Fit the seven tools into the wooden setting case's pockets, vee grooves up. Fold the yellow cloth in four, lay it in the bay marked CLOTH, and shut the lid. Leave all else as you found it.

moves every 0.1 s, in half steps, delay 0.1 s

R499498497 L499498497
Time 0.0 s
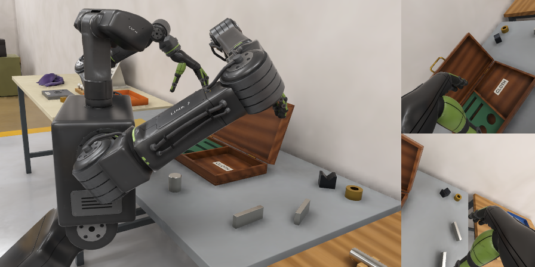C517 R539559493500600500598500521096t515488623i521606624m504606625r487607622l472604602e522527412 L491561580501600500402501479096t515512623i521394624m504394625r487393622l472396602e402549591

R499494497 L499494497
R499484497e499484502 L501482498e500486500
R501470498e502470501 L501468498e500470500
R501456498e501458503 L501456498e500460500
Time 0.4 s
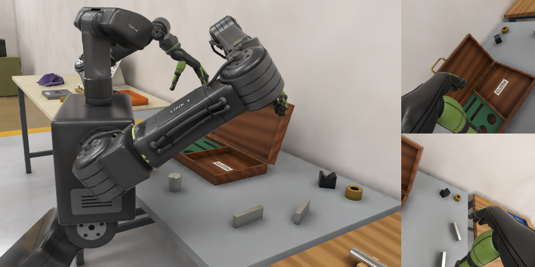C517 R539556493500600500598500521096t515488623i521606624m504606625r487607622l472604602e522525412 L491559581501600500402501478096t515512623i521394624m504394625r487393622l472396602e402547591

R500448496e498454504 L500448496e502454501
R499446497e496452503 L500444496e503452499
R499452497e499456502 L499450497e500456500
R499458497e501458503 L499458497e500460500
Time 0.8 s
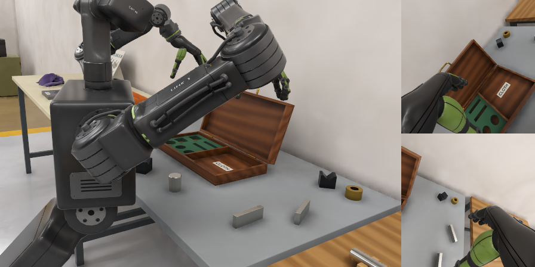C517 R539546493500600500598500521096t515488623i521606624m504606625r487607622l472604602e522516413 L491548580501600500402501478096t515512623i521394624m504394625r487393622l472396602e402537591

R499456497e499458502 L501456498e500460500
R499458497e499460502 L501456498e500460500
R499462497e501460503 L499460497e500464500
R499460497e501460503 L499458497e499462502
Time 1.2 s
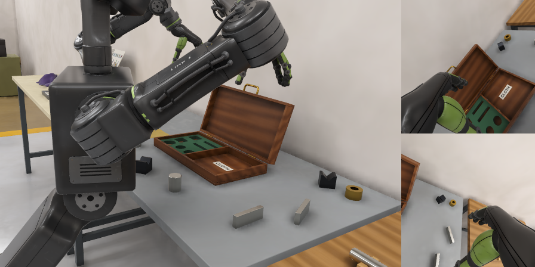C517 R539537493500600500598500521096t515488623i521606624m504606625r487607622l472604602e522507413 L491539581500600500402501478096t515512623i521394624m504394625r487393622l472396602e402528591

R499458497e499458502 L499456497e500460500
R499460497e499460502 L499460497e500462500
R499470497e502464501 L498470495e497470501
R499484497e504478500 L498484495e496484503
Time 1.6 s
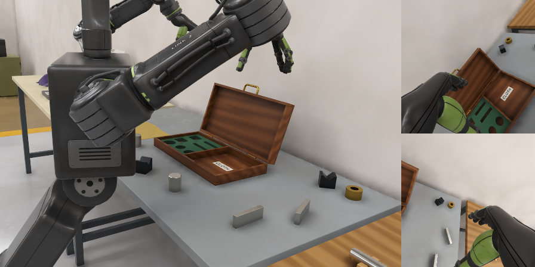C517 R539528493500600500598500521096t515488623i521606624m504606625r487607622l472604602e522498413 L491531581500600500402501478096t515512623i521394624m504394625r487393622l472396602e402519591

L499494497
hold
hold
hold
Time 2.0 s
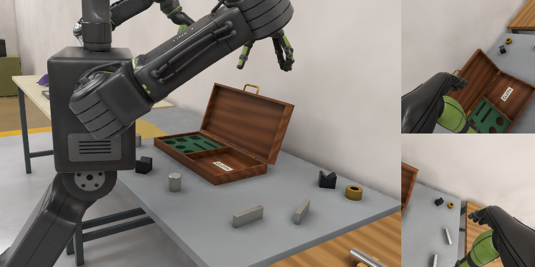C517 R539528493500600500598500521096t515488623i521606624m504606625r487607622l472604602e522495412 L491530581500600500402501479096t515512623i521394624m504394625r487393622l472396602e402517591

hold
hold
R496498498504502502500
R492502503504502504500
R490504506508504506500e499498502
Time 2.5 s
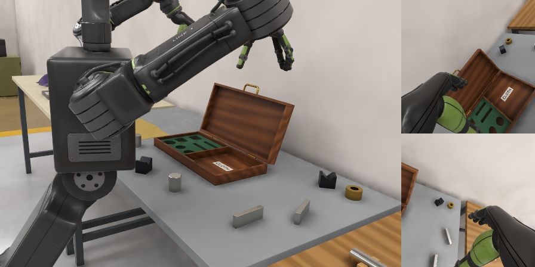C517 R539528493500600501598500521096t515488623i521606624m504606625r487607622l472604602e522495412 L491530581500600500402501478096t515512623i521394624m504394625r487393622l472396602e402517591

R487506509513506511500e497496501
R483506512515510514500e500498500
R480508517516512517500e501500503
R479510521520514519500e501502503
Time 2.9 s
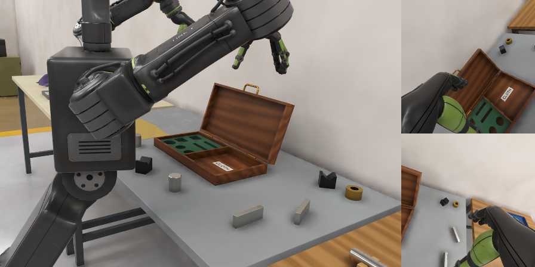C517 R536529497491599511599507515096t515488623i521606624m504606625r487607622l472604602e523495412 L491530581500600500402501478096t515512623i521394624m504394625r487393622l472396602e402517591

R473510522522516522500e500502500
R470508525524520528500e500500500
R467506526526522533500e500500500
R466506528527526536500e500500500
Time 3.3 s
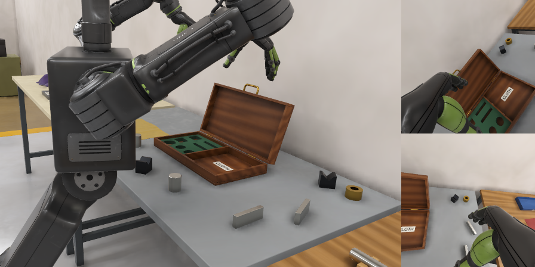C517 R530532503476592530597524505096t515488623i521606624m504606625r487607622l472604602e523495412 L491530581500600500402501478096t515512623i521394624m504394625r487393622l472396602e402517591

R465504530527530540500e500502500
R463502531527534545500e500500500
R462500532527538549500e503502499
R462494532527542554500e503502499
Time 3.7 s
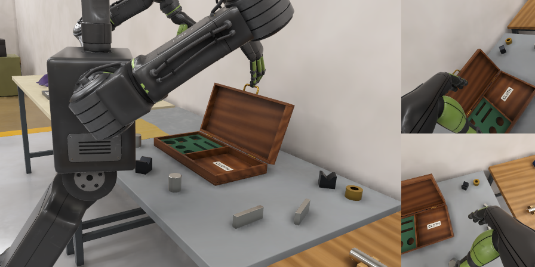C517 R523533511462577552587549492096t515488623i521606624m504606625r487607622l472604602e523496412 L491530581500600500402501478096t515512623i521394624m504394625r487393622l472396602e402517591

R464490531524546559500e501502498
R468488529522548564500e501502498
R472484529520552568500e501502498
R475482528517554573500e502502501
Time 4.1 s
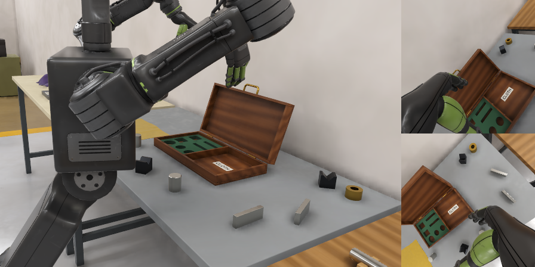C517 R515530520457546578553583481096t515488623i521606624m504606625r487607622l472604602e523496411 L491530581500600500402501479096t515512623i521394624m504394625r487393622l472396602e402517591

R480480528513556578500e502502501
R488480525511560581500e502502501
R493480523506560586500e501504498
R498478521504560591500e503504499
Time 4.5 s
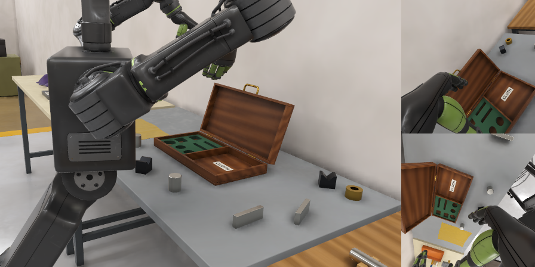C517 R512525527478516596490598482096t515488623i521606624m504606625r487607622l472604602e523496411 L491530581500600500402501478096t515512623i521394624m504394625r487393622l472396602e402517591

R506480519502560595500e503504499
R512482517500560598500
R517484515499560600500
R521482512499560605500
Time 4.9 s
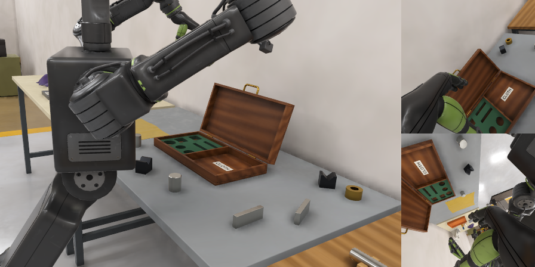C517 R515521532516511598425566505096t515488623i521606624m504606625r487607622l472604602e523497410 L491530581500600500402501478096t515512623i521394624m504394625r487393622l472396602e402517591

R526480511501560610500
R532474512508562614500
R538466512515562608500
R543458508521558588500
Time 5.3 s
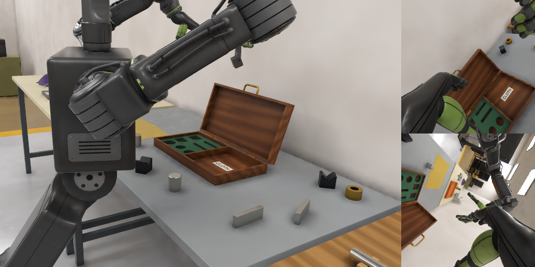C517 R522518535542533585412492546096t515488623i521606624m504606625r487607622l472604602e523497409 L491530581500600500402501478096t515512623i521394624m504394625r487393622l472396602e402517591

R546450503524554563500
R546446494524554541500e492488503
R543442486521554526500e489484504
R541440476517552515500e484478505
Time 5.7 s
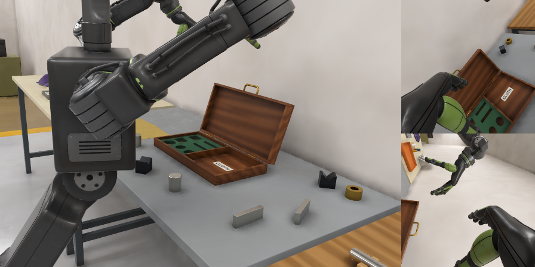C517 R533508536554544572454444569096t515488623i521606624m504606625r487607622l472604602e522495409 L491530581500600500402501478096t515512623i521394624m504394625r487393622l472396602e402517591

R536444469512550508500e481476506
R529450459504550504500e479476505
R522462451499548506500e479476505
R518476446495546511500e481476506
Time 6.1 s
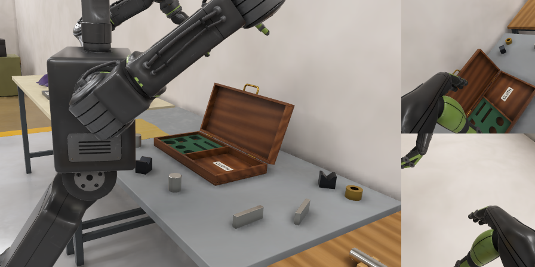C517 R542497529574544551487435575096t515488623i521606624m504606625r487607622l472604602e518490410 L491530581500600500402501478096t515512623i521394624m504394625r487393622l472396602e402517591

R518494442493546519500e483480507
R517516439495546533500e487486507
R517538439499544547500e494494508
R514552445504542555500
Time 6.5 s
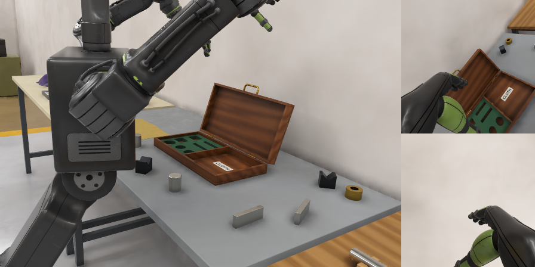C517 R546497516578558522523439576096t515488623i521606624m504606625r487607622l472604602e515486410 L491530581501600500402501478096t515512623i521394624m504394625r487393622l472396602e402517591

R511560450506540556500
R504560455508540555500
R497558461507538553500e507506508
R493554465507534548500e505506507
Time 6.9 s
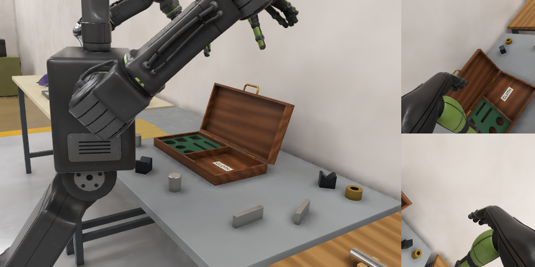C517 R547510505552585506567455559096t515488623i521606624m504606625r487607622l472604602e516488411 L491530580501600500402501478096t515512623i521394624m504394625r487393622l472396602e402517591

R489546468505532543500e506508505
R486538471504528538500e508508506
R486530475502526532500e506506505
R487526478500522527500
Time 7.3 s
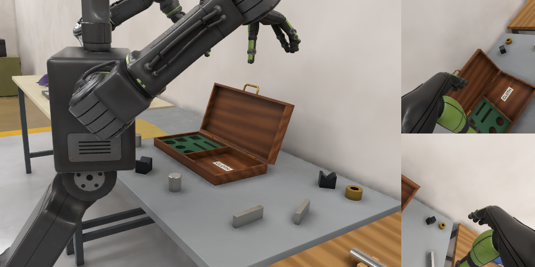C517 R544522498522597501590479539096t515488623i521606624m504606625r487607622l472604602e518489411 L491530581500600500402501478096t515512623i521394624m504394625r487393622l472396602e402517591

R486522479499518524500
R488514483500514518500
R491510487500512513500
R491506491500508509500
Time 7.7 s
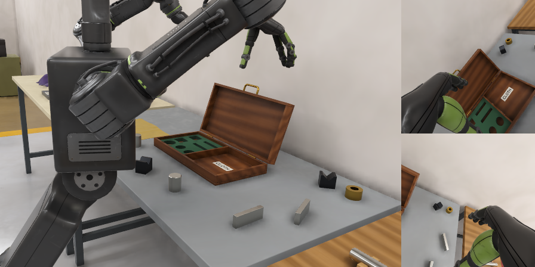C517 R540527494505600500597496525096t515488623i521606624m504606625r487607622l472604602e519491411 L491530581500600500402501478096t515512623i521394624m504394625r487393622l472396602e402517591

R494502495500504504500
hold
hold
hold
hold
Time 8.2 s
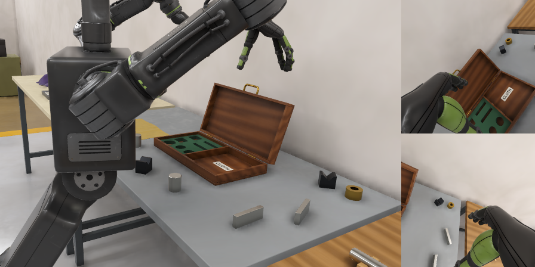C517 R539528493500600500598500521096t515488623i521606624m504606625r487607622l472604602e519491412 L491530581500600500402501478096t515512623i521394624m504394625r487393622l472396602e402517591

R498496495
R496496494
R496496494
hold
hold
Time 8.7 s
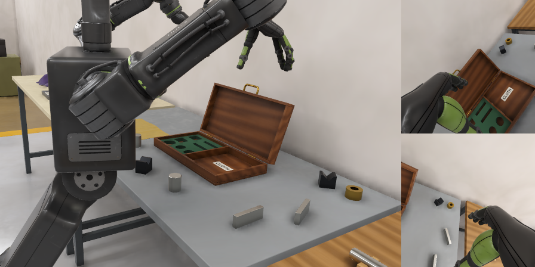C517 R539528493500600500598500521096t515488623i521606624m504606625r487607622l472604602e519491411 L491530581500600500402501478096t515512623i521394624m504394625r487393622l472396602e402517591

hold
B500502504
B501508515
B502516528
B502524541
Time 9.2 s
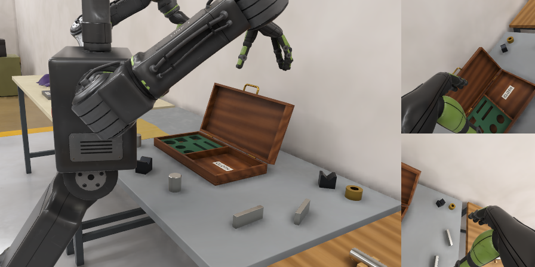C517 R538528497500600501597500524096t515488623i521606624m504606625r487607622l472604602e520491414 L488529583500600501403501476096t515512623i521394624m504394625r487393622l472396602e400517592

B502530552
B502535562
B502539569
B502541573
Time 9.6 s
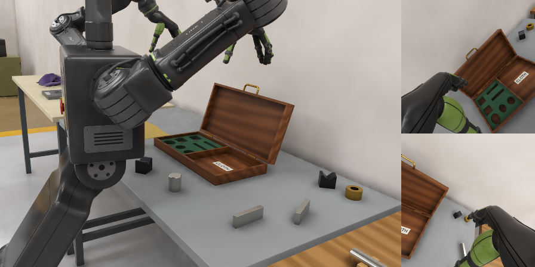C517 R530528528500600500592500540096t515488623i521606624m504606625r487607622l472604602e525491440 L466530605500600500408500460096t515512623i521394624m504394625r487393622l472396602e379517597

B502542575
R498498495500500500500 B502542575
R501498494 B502541573
B502538567
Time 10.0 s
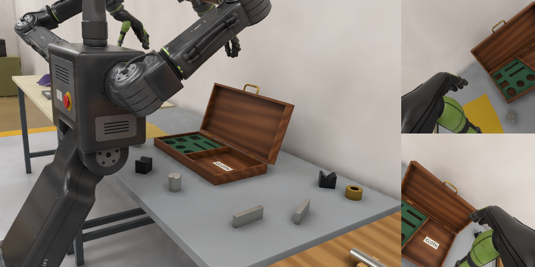C517 R509528565500600500581500559096t515488623i521606624m504606625r487607622l472604602e525491478 L430530626500600500420501440096t515512623i521394624m504394625r487393622l472396602e348517599

B502534560
B502528550
B501521539
B501514526
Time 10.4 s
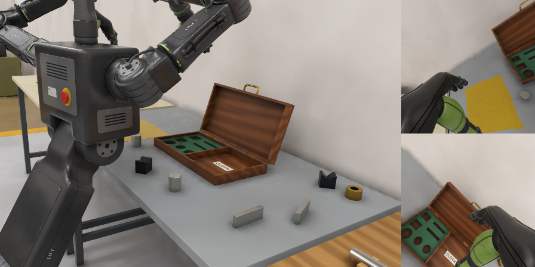C517 R487528592500600500568500573096t515488623i521606624m504606625r487607622l472604602e518491512 L397530636501600500432501427096t515512623i521394624m504394625r487393622l472396602e319517594

B501507512
hold
hold
hold
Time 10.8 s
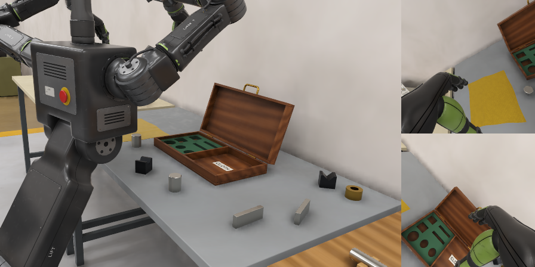C517 R485528594500600500567500574096t515488623i521606624m504606625r487607622l472604602e517491516 L394530637500600501433501425096t515512623i521394624m504394625r487393622l472396602e316517593

hold
hold
hold
hold
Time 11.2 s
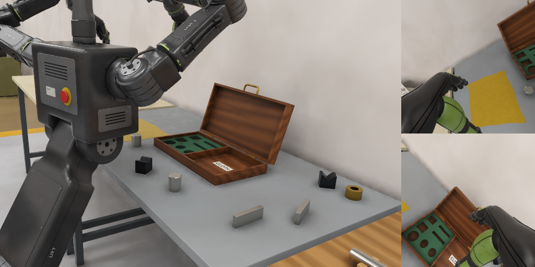C517 R484528594500600500567500574096t515488623i521606624m504606625r487607622l472604602e516491516 L394530637500600501433501425096t515512623i521394624m504394625r487393622l472396602e316517593

hold
hold
hold
Ri501500500r500487501l500497502
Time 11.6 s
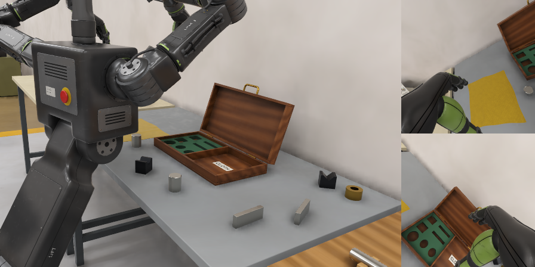C517 R485528594500600500567500574096t515488623i521606624m504606625r487607622l472604602e516491516 L394530637500600501433501425096t515512623i521394624m504394625r487393622l472396602e316517593

Ri502500500m501500500r500460494l502476507
R499498497m502500500r502439468l506444494
Ri502500500m502500500r503449451l507439465
Rr502475452l504461454
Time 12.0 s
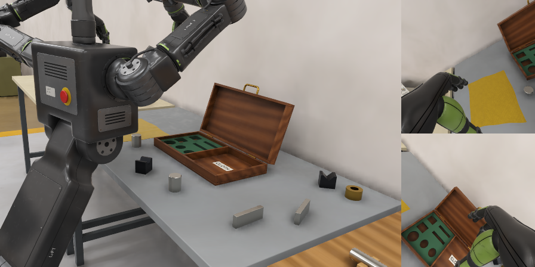C517 R485528594500600500567500574096t515488623i523606624m505606625r488553604l476562605e516491516 L394530637500600501433501425096t515512623i521394624m504394625r487393622l472396602e316517593

Rr501495473l502490464
Rl500501488
Rt500502501i500497501m500498500l501501495
R512504490t500512501i500485501m500488500
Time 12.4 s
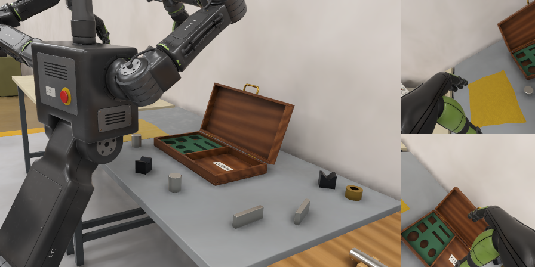C517 R485528594500600500567500574096t515488623i524605625m506606625r490540566l478539562e516491516 L394530637500600501433501425096t515512623i521394624m504394625r487393622l472396602e316517593

R527514482500502500500
R551528469t500513501i500489500m500488500
R572540458500504500500t500502500i500502500m500499500l500500499
R585548451500504500500t500516501i499494501m500492500r500500498l500501498
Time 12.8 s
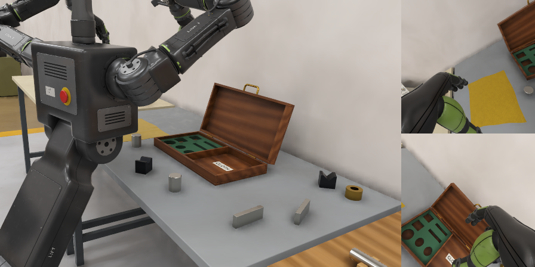C517 R492532590500600500568500574075t515501625i524590626m506593625r490540566l479539560e521494512 L394530637500600501433501425096t515512623i521394624m504394625r487393622l472396602e316517593

R587548451500504500500t500504500i500496500m500495500r500501500l500500499e550538435
R584546452500504500500i500498500r500500501e542536434
R582546451500504500500t500497499i500500499r500500501l500500501
R582548451500504500500t500513499i500496500m500492499r500500499l500500499
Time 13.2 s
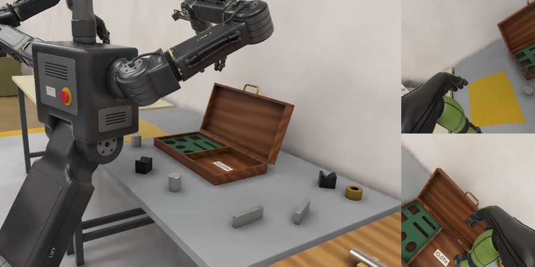C517 R511543580500600500570500571066t515507625i524588626m506588625r490540566l479539559e532502498 L395530637500600501433501425096t515512623i521394624m504394625r487393622l472396602e316517593

R584548452500506500500t500499500i500501500m500499500r500500499
R584548452500506500500t500497500i500501500r500500501l501500500
R585548451t500493500r500500501e515540429
R585548451500504500500e511540429
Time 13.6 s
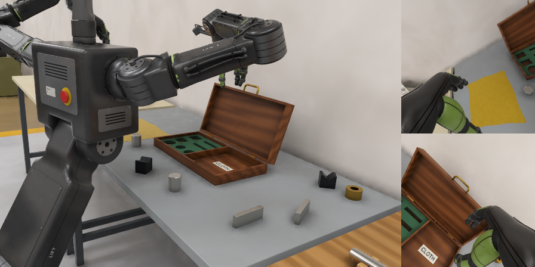C517 R528554570500600500573500569064t515508625i524588626m506586625r490540566l479539559e538513483 L394530637500600501433501425096t515512623i521394624m504394625r487393622l472396602e316517593

R584546452500506500500
R584548452 L499498497
R584548452501504498500
R584546452501504498500
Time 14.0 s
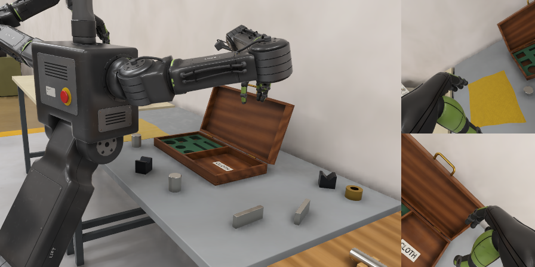C517 R547565559499600500575500567065t515507624i523588626m506587625r490540566l479539559e540523468 L394530637500600501433501425096t515512623i521394624m504394625r487393622l472396602e316517593

R584546452500504500500
R584548452500506500500
R583548454e492520467
R583548454501504498500
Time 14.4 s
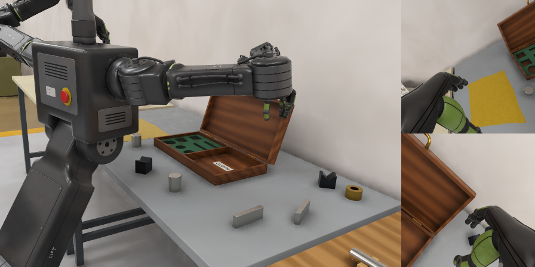C517 R567577548499600500577501564065t515507624i523588626m506587625r490540566l479539559e538532456 L394529637500600501433501425096t515512623i521394624m504394625r487393622l472396602e316517593

R583546454501504498500
R581548453500506500500
R581548453500506500500
R581548453
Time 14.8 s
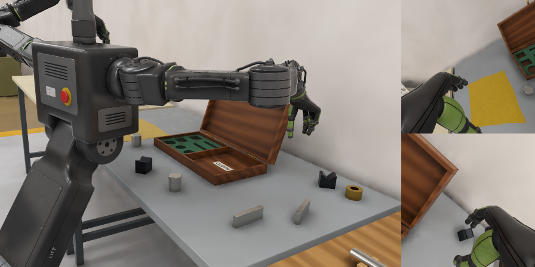C517 R585588538499600500579501561065t515507624i523588626m506587625r490540566l479539559e537536452 L394529637500600501433501425096t515512623i521394624m504394625r487393622l472396602e316517593

R583546454501504498500
R583546454501506498500
R581546453e505506516
R581546453500504500500
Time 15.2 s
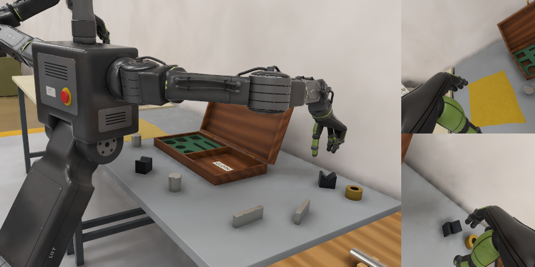C517 R601597528499600500581500559065t515507624i523588626m506587625r490540566l479539559e537538453 L395529637500600501433501425096t515512623i521394624m504394625r487393622l472396602e316517593

R582544456501506498500
R579546457
R574544459498504499500
R556534468
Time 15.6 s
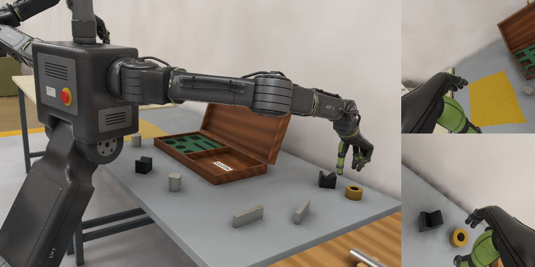C517 R620609518499600500583501556065t515507624i523588626m506587625r490540566l479539559e540543462 L395529637500600501433501425096t515512623i521394624m504394625r487393622l472396602e316517593

R538520478501502498500
R517508488
R504500496
hold
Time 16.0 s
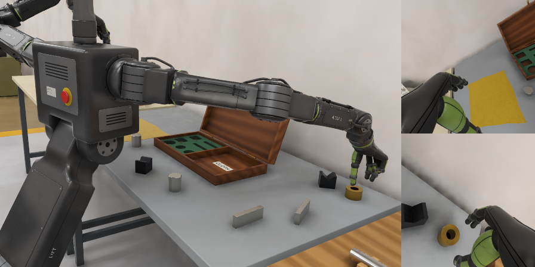C517 R626612514500600501583500555065t515507624i523588626m506587625r490540566l479539559e541546467 L395529637500600501433501425096t515512623i521394624m504394625r487393622l472396602e316517593

hold
hold
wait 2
R496496500
hold
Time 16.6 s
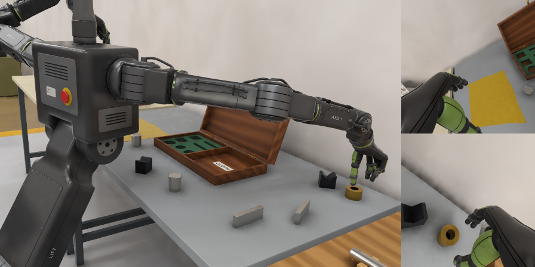C517 R626612515500600501583500555065t515507624i523588626m506587625r490540566l479539559e541546467 L395529637500600501433501425096t515512623i521394624m504394625r487393622l472396602e316517593

R497496501
hold
hold
R492506512
R488514525
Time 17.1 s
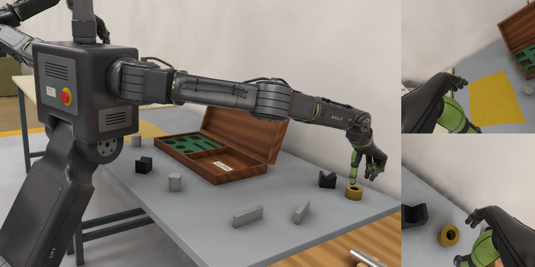C517 R626612515500600501583500555065t515507624i523588626m506587625r490540566l479539559e541546467 L395529637500600501433501425096t515512623i521394624m504394625r487393622l472396602e316517593

R485522530
R486526529t500505500i500496500m500495500
R489530517
R495530506t500505500i500496500m500495500
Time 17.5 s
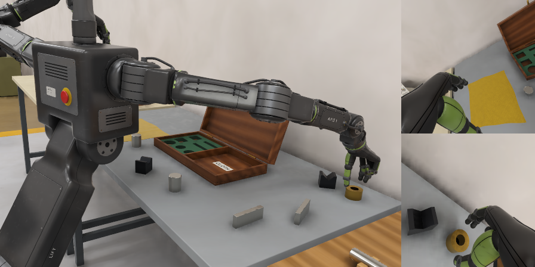C517 R623616521500600501583500555064t515507624i523587626m506586625r490540566l479539559e542547469 L395530637500600501433501425096t515512623i521394624m504394625r487393622l472396602e316517593

R498522499t500504500i500496500m500495500e503506513
R499514497t500504500i500496500m500495500
R499504497t500504500i500495500m500495500
Rt500504500i500495500m500495500
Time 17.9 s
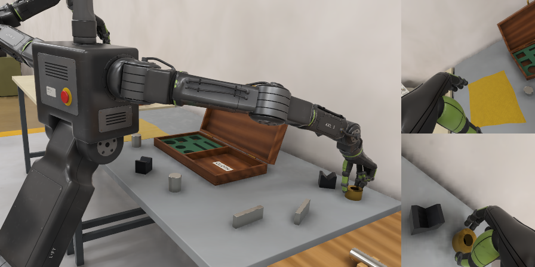C517 R623622522500600501583500555052t515513625i523581626m506579625r490540566l479539559e542549472 L395529637500600501433501425096t515512623i521394624m504394625r487393622l472396602e316517593

Rt500504500i500495500m501500500
Rt500504500i500495500
R498498499t500499500i500494500m500501500
Ri500494500
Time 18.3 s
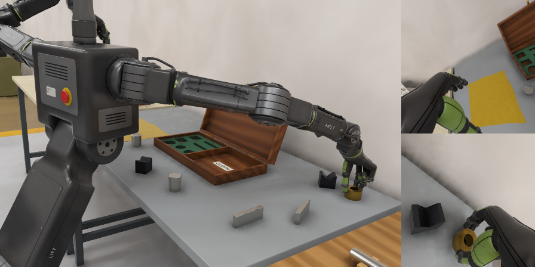C517 R623622522500600501583500555045t515517625i523575626m507578626r490540566l479539559e542549471 L395529637500600501433501425096t515512623i521394624m504394625r487393622l472396602e316517593

Rt500501500i500499500m500499500
Rt501518497i499492498m500491498r500500498l500500499
Rt503535490i498485495m500484495r500500497l500500497
Rt504544484i498479493m499479493
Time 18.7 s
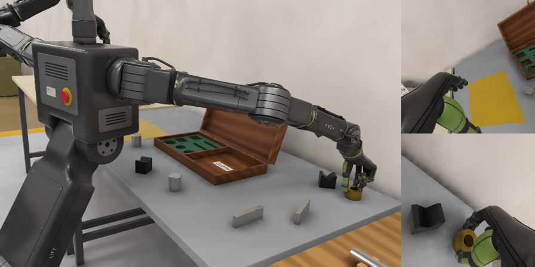C517 R623622522500600501583500555041t515518624i523572625m506576625r490540565l479539559e542549472 L395529637500600501433501425096t515512623i521394624m504394625r487393622l472396602e316517593

R498494499t504542484r500500497l501500497
R498476499t504542483i498477493m499478492r500500497l501501498
R495454502l501501498
R474430507500498500500r500500497l500500498
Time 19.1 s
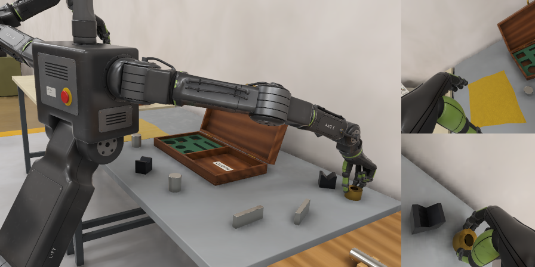C517 R623621522500600500583500555039t516520624i524571625m506576625r490540562l479539556e542549471 L395530637500600501433500425096t515512623i521394624m504394625r487393622l472396602e316517593

R448420514500494500500
R423438524500490500500r500501497l500500498
R406466532500488500500
R400482535500486500500
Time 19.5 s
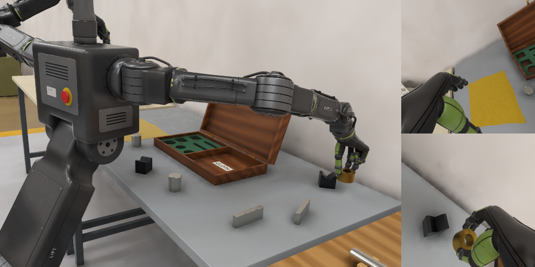C517 R610608526500600500580500559038t516520624i525571625m506576625r490541559l479540553e539540458 L395529637500600501433501425096t515512623i521394624m504394625r487393622l472396602e316517593

R399486537500486500500t503542484r499501498l500501499
R397486536500488500500e488488474
R395486535499488502500
R397484536499486502500r500501499l500501499
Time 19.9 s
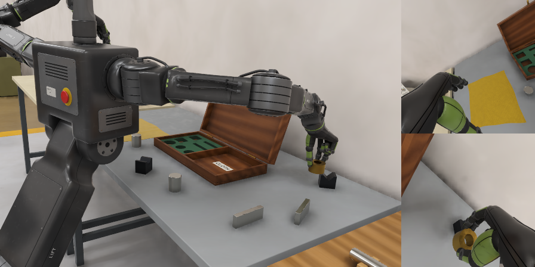C517 R592606533500600500575500566038t515520624i525571625m506576625r490542557l479541552e537539453 L395529637500600501433500425096t515512623i521394624m504394625r487393622l472396602e316517593

R398486534500486500500
R399488537500486500500
R400488540499486502500
R401490542499486502500
